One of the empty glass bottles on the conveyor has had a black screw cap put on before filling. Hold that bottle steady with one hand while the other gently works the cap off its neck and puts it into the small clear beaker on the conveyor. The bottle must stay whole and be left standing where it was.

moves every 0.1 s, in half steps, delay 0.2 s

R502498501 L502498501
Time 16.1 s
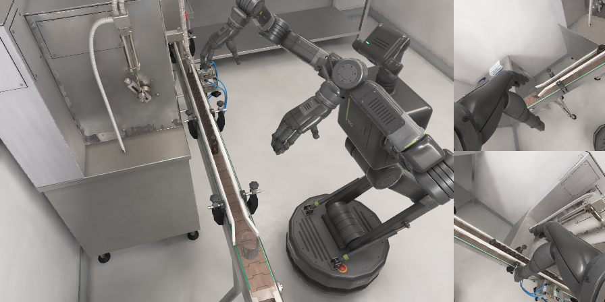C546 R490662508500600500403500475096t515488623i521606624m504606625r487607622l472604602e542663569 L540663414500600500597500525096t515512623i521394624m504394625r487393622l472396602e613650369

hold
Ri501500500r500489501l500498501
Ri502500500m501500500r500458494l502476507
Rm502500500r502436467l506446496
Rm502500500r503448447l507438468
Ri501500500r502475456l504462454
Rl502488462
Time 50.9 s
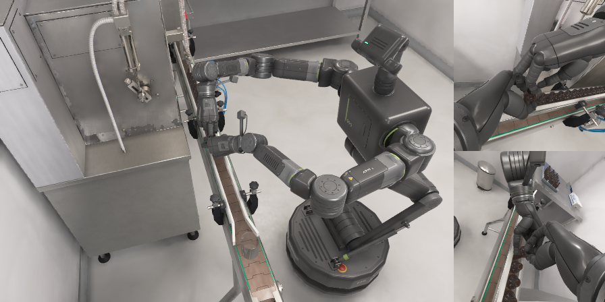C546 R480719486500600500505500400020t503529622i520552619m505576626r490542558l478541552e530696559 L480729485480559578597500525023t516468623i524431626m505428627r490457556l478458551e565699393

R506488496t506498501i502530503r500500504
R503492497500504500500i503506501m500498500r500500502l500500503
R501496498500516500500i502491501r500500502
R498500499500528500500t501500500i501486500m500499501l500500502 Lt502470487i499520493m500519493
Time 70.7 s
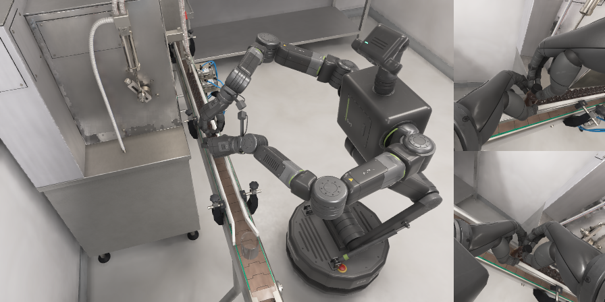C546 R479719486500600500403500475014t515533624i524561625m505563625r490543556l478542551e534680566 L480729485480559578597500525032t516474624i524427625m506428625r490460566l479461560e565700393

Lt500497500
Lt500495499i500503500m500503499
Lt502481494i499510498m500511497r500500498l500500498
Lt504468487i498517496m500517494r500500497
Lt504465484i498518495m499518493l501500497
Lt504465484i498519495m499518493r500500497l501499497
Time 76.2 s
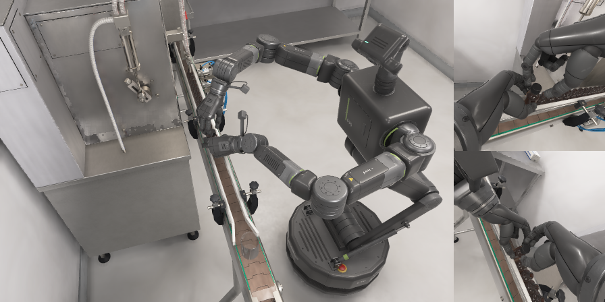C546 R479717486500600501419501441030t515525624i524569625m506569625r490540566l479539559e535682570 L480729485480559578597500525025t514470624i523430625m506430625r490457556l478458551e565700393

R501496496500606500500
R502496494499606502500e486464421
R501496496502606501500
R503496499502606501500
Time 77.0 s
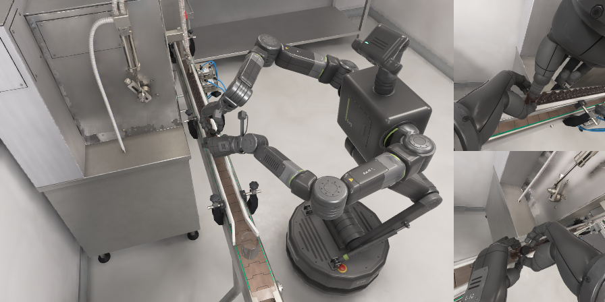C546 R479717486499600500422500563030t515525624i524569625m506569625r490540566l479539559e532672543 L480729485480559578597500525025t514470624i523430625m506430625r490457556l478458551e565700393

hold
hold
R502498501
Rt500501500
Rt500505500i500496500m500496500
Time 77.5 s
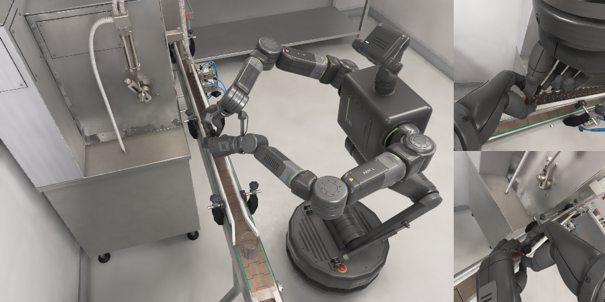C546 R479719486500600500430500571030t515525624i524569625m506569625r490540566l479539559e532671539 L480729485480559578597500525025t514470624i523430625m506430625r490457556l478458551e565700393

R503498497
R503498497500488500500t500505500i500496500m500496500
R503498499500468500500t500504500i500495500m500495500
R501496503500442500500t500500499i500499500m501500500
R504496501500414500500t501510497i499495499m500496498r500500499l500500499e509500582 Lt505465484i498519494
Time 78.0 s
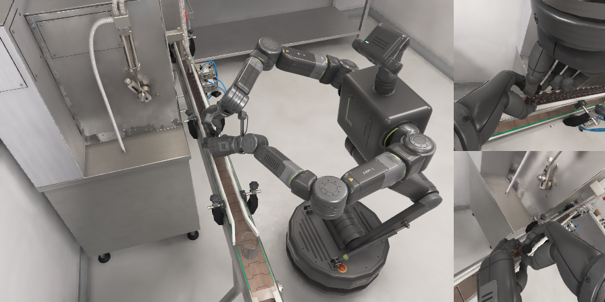C546 R479719485500600500426500567020t515530624i524565625m506565625r490540566l479539559e532671541 L480729485480559578597500525025t514470624i523430625m506430625r490457556l478458551e565700393

R504498501500396500500t502521493i498491497m500491496r500500497l500500497
R504498501500392500500t503530487i498485494m499486493
R502496501498390499500t503530487i498484494m499485493r500500497e514530586
R502496501498392499500t502528487r500500497l501501498
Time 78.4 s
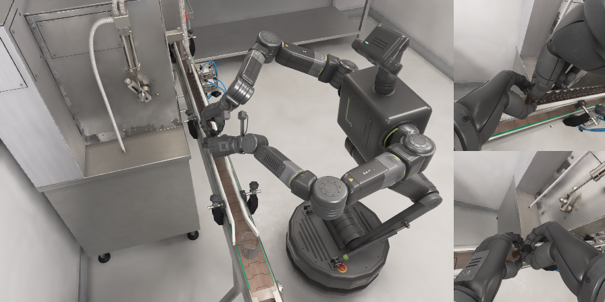C546 R480719486500600501401500512015t516534623i523563625m506563624r490540564l479540558e534673559 L480729485480559578597500525025t515470624i524430625m506430625r490457556l478458551e565700393

R502496501497394501500t501525489i498486495m500486494l501501498
R502498501499398502500t501524490i498487495m500487495r500500497l500501498
R500496500499400502500t500521492i498488496m500488496r500500497l500500498
R501496498500400500500t500520492i497489496m500489495l500500498
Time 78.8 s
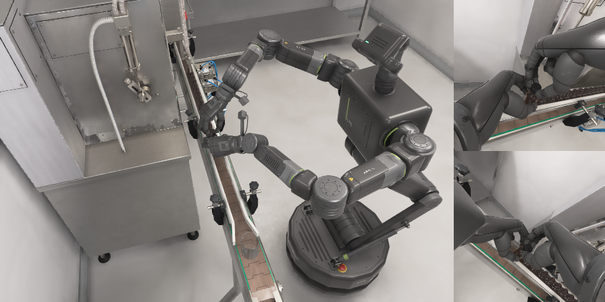C546 R480719486500600500424500435013t516535623i524562625m506563624r491540560l479541555e536681570 L480729485480559578597500525025t515470624i524430625m506430625r490457556l478458551e565700393

R501496498500398500500t500517494i498490497m500490496r500501498l500500498
R501496496500394500500t499515495i498491497m500491496l500501498
R503498497500394500500t499515495r499501498
R503498497500398500500t499514495i499492497m500492496r499501499
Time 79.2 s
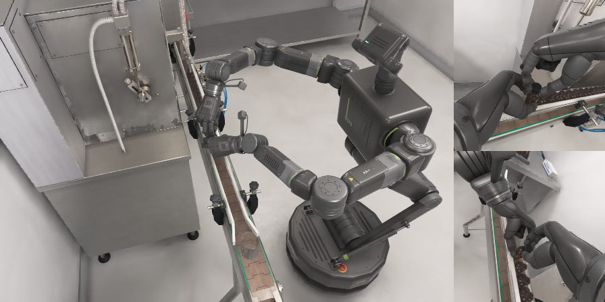C546 R479718486500600501476501403014t516534623i524562625m506562625r491541558l479541552e532688564 L480729485480559578597500525025t515470624i524430625m506430625r490457556l478458551e565700393

R503496497500406500500i499492498m500492497
R505496498500436500500t500516495r500502499
R508496496500470500500t500518494i498491497m500491496
Rt500517494
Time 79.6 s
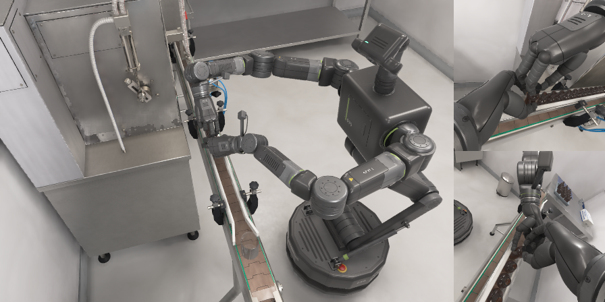C546 R479718486500600500542500409014t516533623i524562625m506563625r490542557l478541551e528688544 L480729485480559578597500525025t515470624i524430625m506430625r490457556l478458551e565700393

Rt500516495
Ri499492498
Rt500510497i499495498m500495497
Rt500502500i500499500m500499500
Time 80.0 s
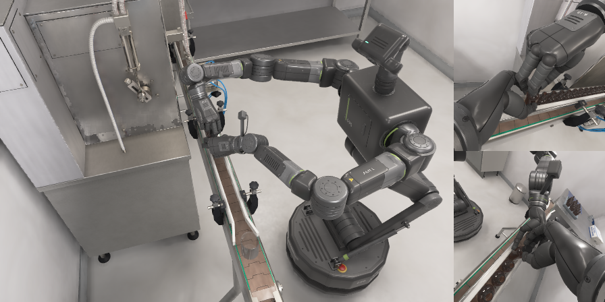C546 R479718486500600499548499412014t515533624i524562625m506562625r490543556l478541551e528688543 L480729485480559578597500525025t515470624i524430625m506430625r490457556l478458551e565700393

Rt500499500i500501500m500501500
Rt500499500i500502500m500502500
Rt500499500i500502500m500502500
Rt500498500i500503500m500503500
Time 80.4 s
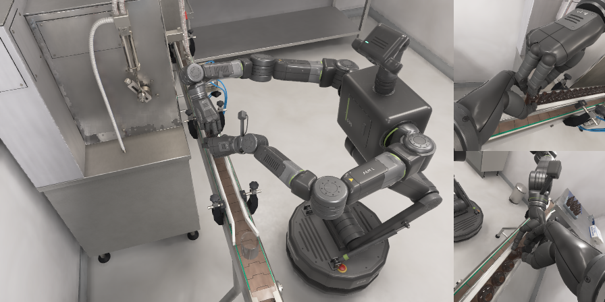C546 R479718486500600500548499412018t515531624i524563625m506564625r490543556l478541551e528688543 L480729485480559578597500525025t515470624i524430625m506430625r490457556l478458551e565700393

Rt500495500i500504500m500504500r500498502l500499502
Rt500494500r500499504l501497503
Rt500495500i500503500r500497505l500498505
Rm501501500r500499506l500499503
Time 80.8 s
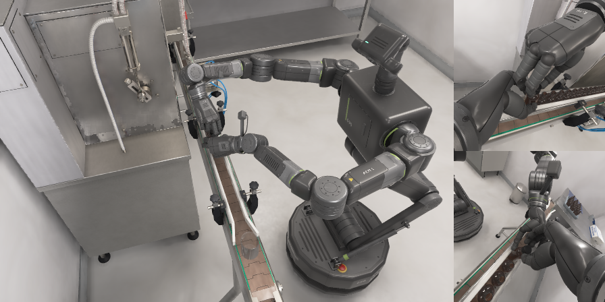C546 R479718486500600500548500412027t515526624i524568625m506568625r490541559l479539554e528688543 L480729486480559578597500525025t515470624i524430625m506430625r490457556l478458551e565700393

R502494501500506500500t500499500r500500504l500500502
R504486501500520500500r500500504l501500502
R504482501502542501500e508496556
R504488501502572501500l500500502e514498590
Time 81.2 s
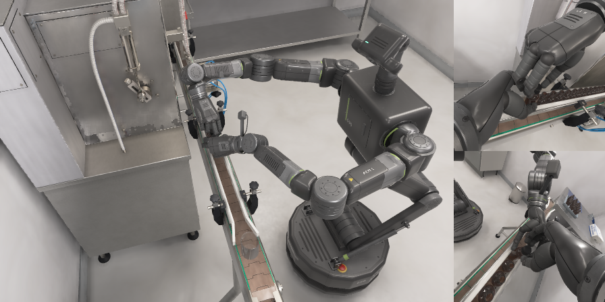C546 R479717486500600500540500408030t515524624i524569625m507569625r490540564l479539557e528688545 L480729485480559578597500525025t515470624i524430625m506430625r490457556l478458551e565700393

R504494501499594502500r500500501l500500502e521498603
R504498499497604501500
R505494498497604501500
R505498498500602500500
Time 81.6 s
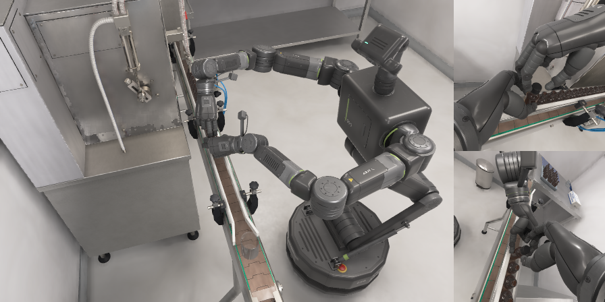C546 R479716486500600501476501403030t515524624i524569625m507569625r490540566l479539559e532687564 L480729486480559578597500525025t515470624i524430625m506430625r490457556l478458551e565700393

R503498497500602500500e517458523
R504498495498600499500
R504496495497602501500
R503498497500604500500
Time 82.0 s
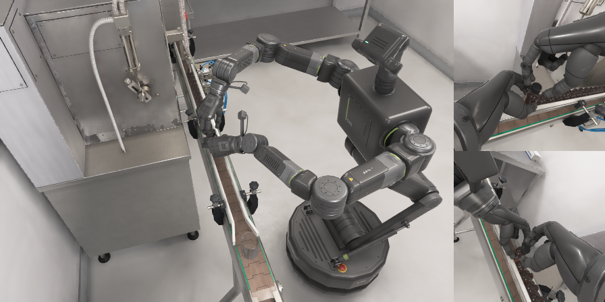C546 R479716486500600501425501434030t515524624i524569625m507569625r490540566l479539559e536680570 L480729485480559578597500525025t515470624i524430625m506430625r490457556l478458551e565700393

R501496498500606500500e490462439
R501496496500606500500
R503496497502606501500
R503496497502606501500e490476403
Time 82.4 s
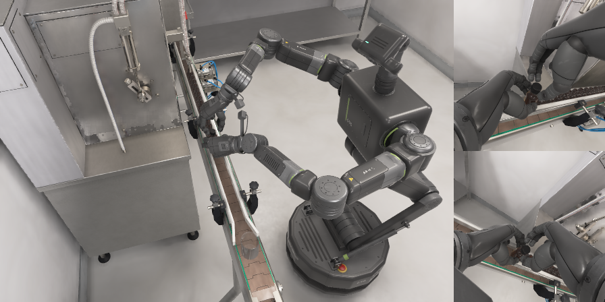C546 R479716486500600500400500501030t515524624i524569625m507569625r490540566l479539559e534673560 L480730486480559578597500525025t515470624i524430625m506430625r490457556l478458551e565701393

R503500499500600500500
R503506499500578500500
R504516499501552498500
R504512501503526499500
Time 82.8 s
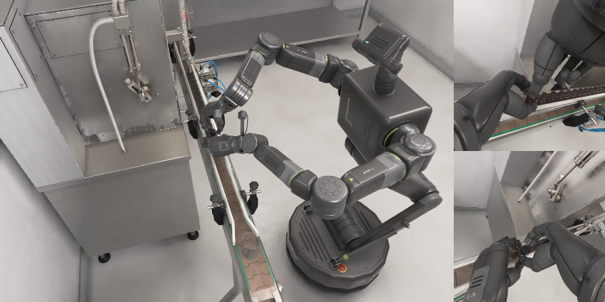C546 R479717485500600500425500566030t515524624i524569625m507569625r490540566l479539559e532670542 L480729485480559578597500525025t515470624i524430625m506430625r490457556l478458551e565700393

hold
hold
R503496499
hold
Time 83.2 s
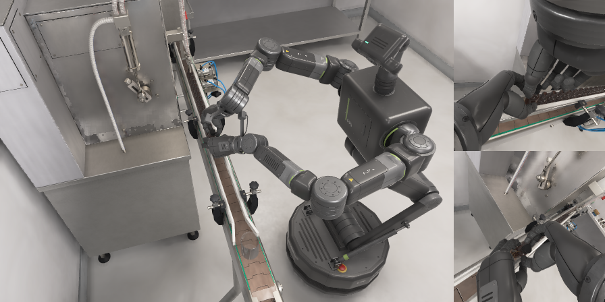C546 R480718486500600501430499571030t515524624i524569625m507569625r490540566l479539559e532671539 L480729485480559578597500525025t515470624i524430625m506430625r490457556l478458551e565700393

Rm500499500
Rt500504500i500496500m500495500
R501498498
R501498498498488499500t500504500i500496500m500495500
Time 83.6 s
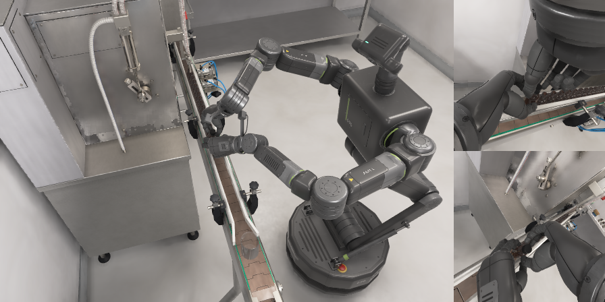C546 R479718485500600501430500571026t515526624i524567625m507566625r490540566l479539559e532671538 L480729485480559578597500525025t515470624i524430625m506430625r490457556l478458551e565700393

R503498499498468499500t500504500i500495500m500496500
R504498501500440500500m500499500e505494557
R504498501499414502500t500503500
R503496503500398500500t500504499i499497499m500496499
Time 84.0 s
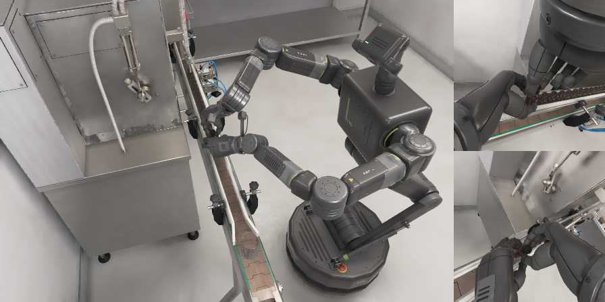C546 R479718485500600501412500548019t516530624i524563626m507563626r490540566l479539559e532671544 L480729485480559578597500525025t515470624i524430625m506430625r490457556l478458551e565700393

R503496503498392499500t501516495i498492497m499490496r500500498l500501498
R502498501498392499500t502525490i498487495m499486493r500500497l501500497e514532586
R502498501500390500500i498488496m499487494l501501497
R502496501500392500500t501522492r500500497l501501498
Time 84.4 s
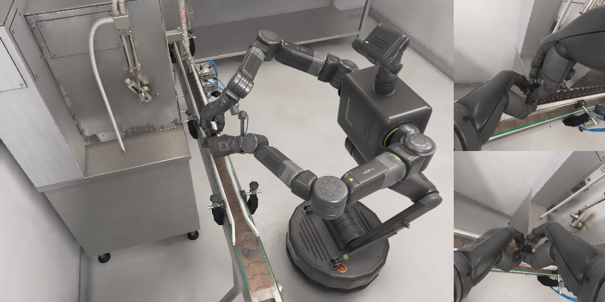C546 R479718486501600500401501484014t516532624i524561625m506561625r490540564l479539558e534675563 L480729486480559578597500525025t515470624i524430625m506430625r490457556l478458551e565700393

R502496501498396499500t500520493r500500497l500500498
R502496501497400501500m500488495l500500498e495536509
R500496500499400502500t499518494i499490497m500490496r500500497l500500498e488542487
R500496500499400502500t499515495i499492498m500491497l500501498
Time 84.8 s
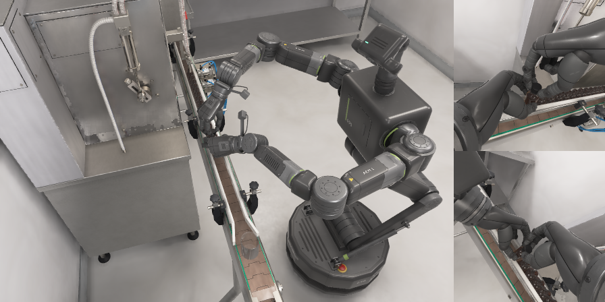C546 R479718486500600500444500417014t517533624i524561625m506561625r490540561l479540554e535683570 L480729486480559578597500525025t515470624i524430625m506430625r490457556l478458551e565700393

R503498499500394500500t498513496i499493498m500492497r500501497l500501498
R503498499500394500500t498508498i499496499m500494498l500501498
R503496499500400500500t497507498m500495497r500501498l500501498
R503496499500408500500t498506499i499497499m500495498
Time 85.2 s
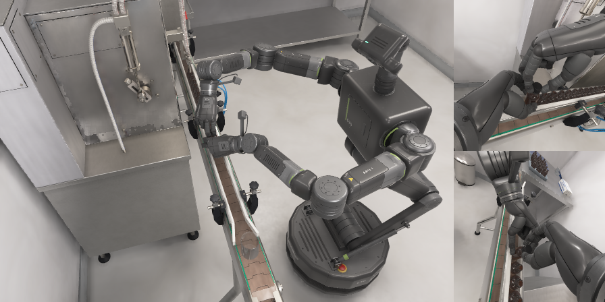C546 R479718486500600500504500400014t516532624i524561625m506561626r491541558l479541552e530689559 L480729485480559578597500525025t515470624i524430625m506431625r490457556l478458551e565700393

R505496498501436503500t498507498r499501499
R505496498501470503500t499508498i499496499
Rr499501499
R503498503502498501500t498505499i500498499m501496498r500501499
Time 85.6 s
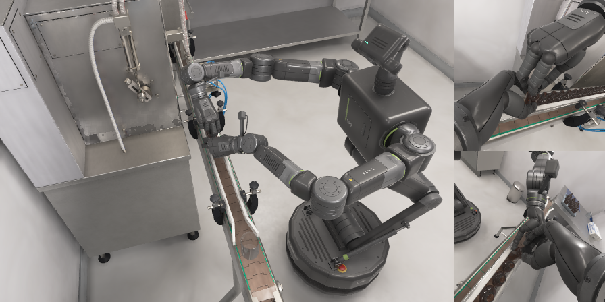C546 R479718486500600500548500412015t515531624i524561625m506561626r490542556l478542551e528688543 L480729485480559578597500525025t515470624i524430625m506431625r490457556l478458551e565700393

Rr500501500
R503498499m500496498l500500501
Rt499506498
Rt499504499i499498500m500497499
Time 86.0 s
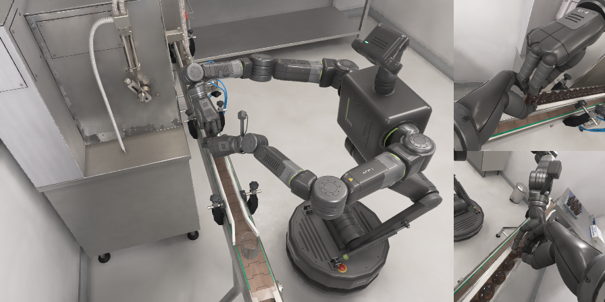C546 R479718486500600500548500412016t515531624i524561625m507562626r490543556l478542551e528688542 L480729485480559578597500525025t515470624i524430625m506431625r490457556l478458551e565700393

Rt500501500i500499500m500499500l500500499
Rt500499500i500501500m501501500
Rt500498500i500501500m500501500
Rt500498500i500502500m500502500
Rt500497500i500503500m500503500
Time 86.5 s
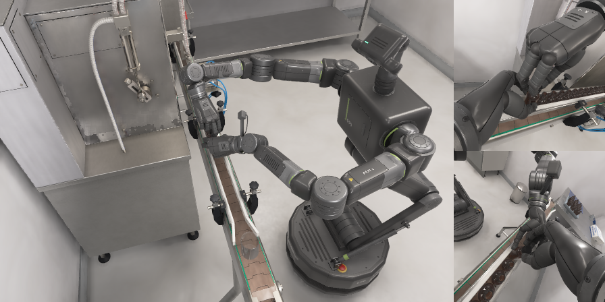C546 R479718486500600500548500412019t515530624i524563625m507563626r490543556l478542551e528688542 L480729485480559578597500525025t515470624i524430625m506431625r490457556l478458551e565700393

Rt500495500i500506500m500507499r500499502l501499502
Rt500496500m500505499l501498503
Rr500498506l500499504
Rr500500504l500499503
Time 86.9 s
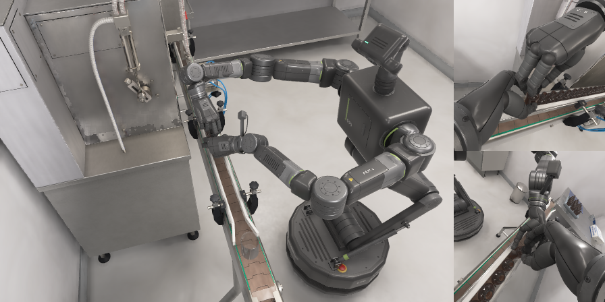C546 R479718486500600500548500412029t515525624i524568625m507569626r490542558l478541552e528688542 L480729485480559578597500525025t515470624i524430625m506431625r490457556l478458551e565700393

R504494499500506500500r500499503l501499506e502494507
R504486499500518500500r500500502e504492525
R504482501500540500500r500500502 Lt503465484m500516494
R504486501500570500500r500500502
